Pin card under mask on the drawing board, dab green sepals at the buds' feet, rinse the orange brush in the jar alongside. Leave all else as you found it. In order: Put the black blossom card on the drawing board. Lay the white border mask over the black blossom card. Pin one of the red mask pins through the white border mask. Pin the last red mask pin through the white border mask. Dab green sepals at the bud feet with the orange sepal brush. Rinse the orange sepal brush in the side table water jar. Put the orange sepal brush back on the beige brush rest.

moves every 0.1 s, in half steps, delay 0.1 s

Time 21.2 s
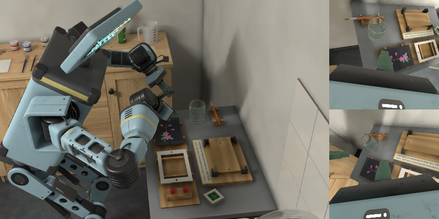C536 R503749583556569546557509418000e461723481 L498757629559577474472489405000e462756709

R479548487490532511500 L480532500509474505500e524482479
R478548485489534509500 L478530501509474505500e525484476
R478546485491534508500 L475530502507474506500e522484475
R477546486491532510500 L471532504507474506500e524472479
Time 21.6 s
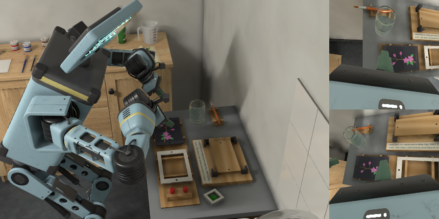C536 R498760580559576526534505406000e466724488 L494764628560580491491495401000e467752704

R480540489491528510500 L475526502507478506500e525460483
R483534490492522508500 L479520502506484504500e522456486
R489522494495514504500 L488512503503490503500e514464492
R495508498497506503500 L494504502e506476498
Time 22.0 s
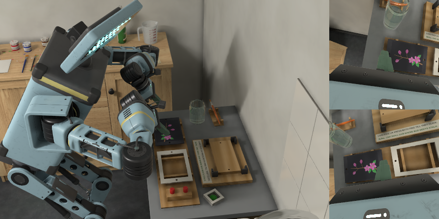C536 R494769577558581509513501401000e471728495 L488769629558582504508499400000e472744700

L498500501501498502500e503490503
R500500500 Le502496499
hold
hold
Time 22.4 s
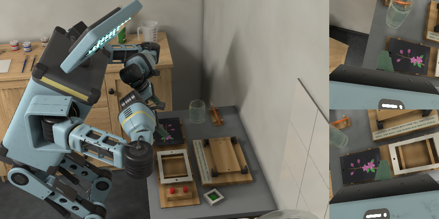C536 R493770577557582506510500401000e471728497 L488770629557582506511500401000e473741700

R507516501 L506514499e499494507
R516532502 L515530500e497486514
R520542502 L522540501e497484512
R520548502 L522544501e497486512
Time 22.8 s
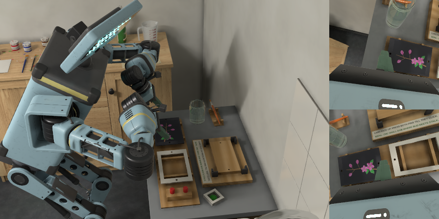C536 R495773577557582506510500401000e471730497 L489773629557582506510500401000e473740701

R513546501 L513542501e499486507
R505536502 L506536499e502486504
R500522504 L502522495498500501500e503492497
R500512509 L500510491
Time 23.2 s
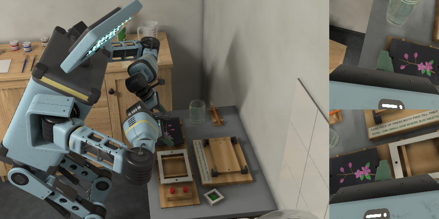C536 R498783577557582506511500401000e470735497 L493782629557582506510501401000e473737702

R500504509 L500502491
R500500509 L500500491
R499500507
L500500496
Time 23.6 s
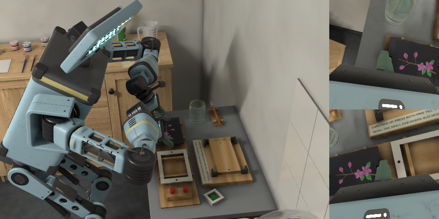C536 R498785579557582505510500401000e471736498 L493784627557582506511500401000e473737701

hold
hold
R499480503 L501480493
R502462499 L502462490
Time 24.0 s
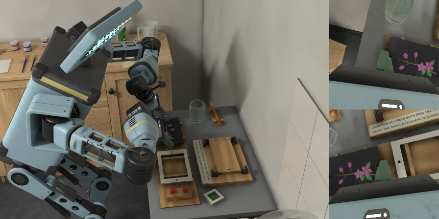C536 R498784579557582505510499400000e471736499 L493783628557582507511501401000e474737701

R508456483 L510456472e517466475
R516462462e479470457 L519462453e526452454
R530472439e461472436 L533472429e530460434
R541480423e448480426 L543482414e529480422
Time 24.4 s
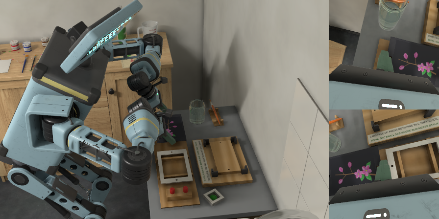C536 R501776572557582505510499400000e469731494 L496775621557582507511501401000e477730695

R556488423e449484433 L558488414
R571492432 L573490422
R581496445502500499500 L582496434
R589498453 L590500441
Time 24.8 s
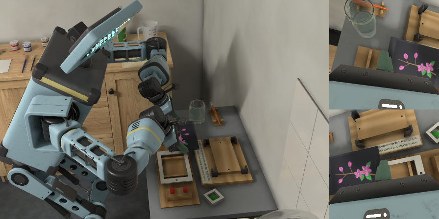C536 R514774555557582505510499400000e459728480 L510773604556582507511501401000e482727680

R591500458 L592502447
R592502460e504496505 L593502449
R592502460e508496508 L593502449
R584500463e512498512 L586502452497504497500
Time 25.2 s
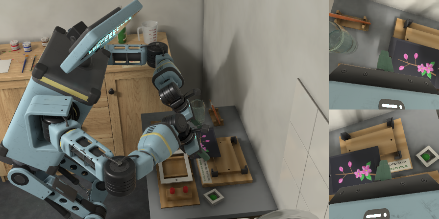C536 R534774545557582505509500400000e458728479 L530773594556583507511501401000e484727668

R565500474e512500512 L564500461
R542498486 L543498473
R522500495 L521498482
L508498488
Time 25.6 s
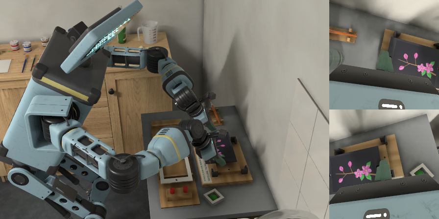C536 R547775539557582505509500400000e460728481 L543774588556582506510501401000e483727657

R502498504
hold
R499498507
hold
R501500506 L499500494
R511502500 L508502488500500500500
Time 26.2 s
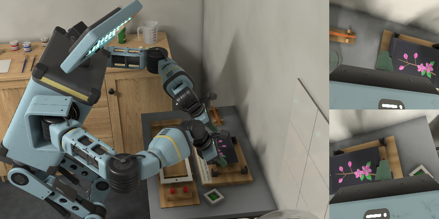C536 R547775538557582505509499400000e460728481 L543774587557582506510500401000e483727656

R523504492502496499500 L517506479500498500500
R529508487502494499500 L521510473497496499500
R528512488 L519512474
R515518495503496501500 L512518482
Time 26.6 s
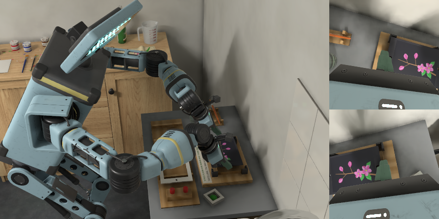C536 R552777535557582506511499401000e461728482 L547776584557582508513501401000e483728651

R505522502 L504522489
R501518506 L499518494
R501512506 L499512494
L499506494
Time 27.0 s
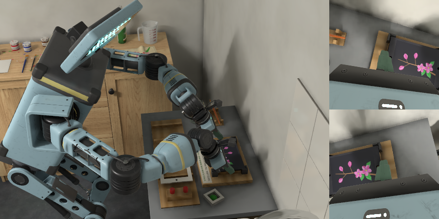C536 R554781534557582507512500401000e461731483 L549780583557582508513500401000e482730648

L498502494
hold
hold
R500498500 L498498501498500501500
R499492494 L497494508
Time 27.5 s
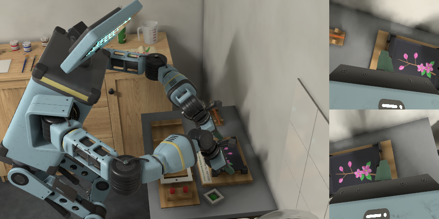C536 R554781534557582507512500401000e461731483 L549780583557582508513500401000e482731648

R498478490 L495480509
R490466491 L489468505
R468472492 L470472496
R445484489e468488466 L448484490
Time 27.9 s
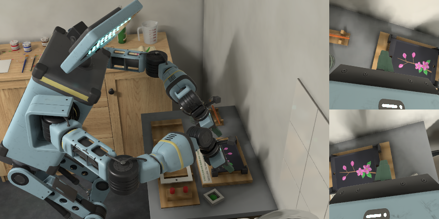C536 R552776532557582508513501401000e460729481 L546775584557582507513500401000e483729651

R423492483498502501500e451484452 L426490484502502499500
R407492482 L410490483e502488510
R401492482500502500500 L402492481
R401490482 L402490481501500502500
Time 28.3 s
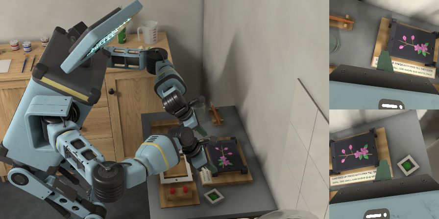C536 R534774529557582507512500401000e450727472 L529773581558581507512500401000e483727653

R402492481 L402492481
R402494481 L402492481501502502500
R404494480500502500500 L407492482e497494477
R408492483 L411492482e496470471
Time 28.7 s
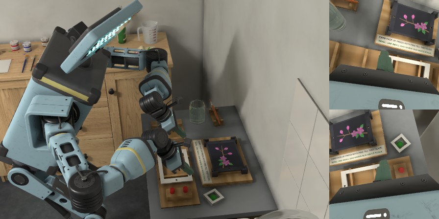C536 R513772525557582507511500401000e435726462 L508771577557582506511500401000e483726652

R429494487 L433492486e496456476
R457498490 L457496492e495460485
R481500495499500503500 L479498496e497474493
R493502499 Le499492498
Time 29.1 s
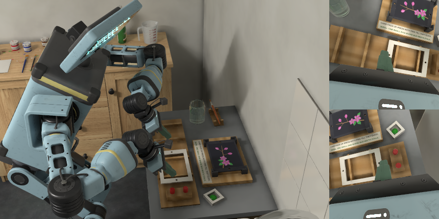C536 R499771522558581506510500401000e422724457 L495769574557582506511500401000e482719647

L497502499
hold
hold
hold
R509514500 L507514501
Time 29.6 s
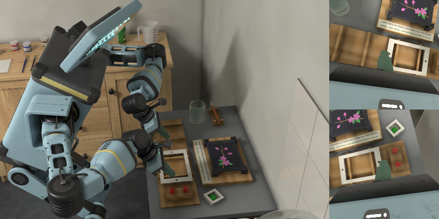C536 R499771522557582506510500401000e421724457 L494770574557582506511500401000e482718646

R516528502 L514530503
R522538501 L519542503
R522542501 L518546501
R515542500 L511544500
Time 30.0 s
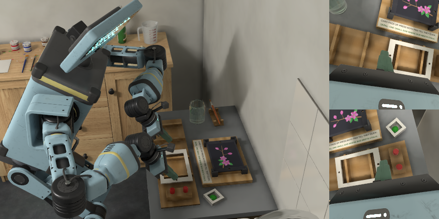C536 R502776522557582506510500401000e424726458 L497775574557582506511500401000e482721646

R507534501 L504536498
R502520506 L501522497
R500510509 L501510493
R498504510 L502502488
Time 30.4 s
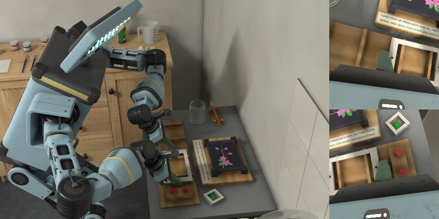C536 R504784523557582506510500401000e426729459 L498783574557582506511500401000e482725646

R497502508 L500500489
R498500505
hold
hold
